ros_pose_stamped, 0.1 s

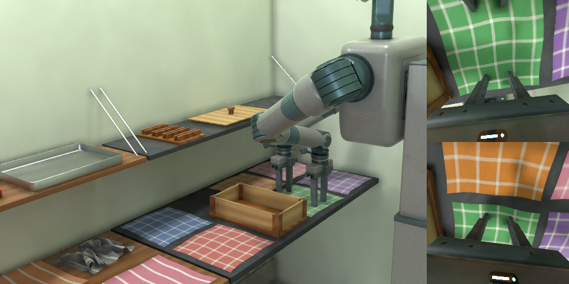R 552 -263 13, 0 0 -100, -7 -100 0, 55. L 379 -249 13, 0 0 -100, -7 -100 0, 55. Base. Camera -551 1476 816, 63 -73 -27, -77 -64 -4
right_pose: {position: {x: 0.5521, y: -0.2629, z: 0.0133}, orientation: {x: 0.999, y: -0.037, z: -0.001, w: 0.000}}
right_gripper: {position: 0.0552}
left_pose: {position: {x: 0.3791, y: -0.2487, z: 0.0134}, orientation: {x: 0.999, y: -0.035, z: 0.001, w: 0.001}}
left_gripper: {position: 0.0550}
base: {forward: 0.0000, left: 0.0000, turn_left: 0.000}

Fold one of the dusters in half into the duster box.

right_pose: {position: {x: 0.5516, y: -0.2631, z: 0.0102}, orientation: {x: 0.999, y: -0.037, z: -0.002, w: 0.000}}
right_gripper: {position: 0.0482}
left_pose: {position: {x: 0.3795, y: -0.2486, z: 0.0104}, orientation: {x: 0.999, y: -0.035, z: 0.000, w: 0.001}}
left_gripper: {position: 0.0480}
base: {forward: 0.0000, left: -0.0001, turn_left: 0.000}
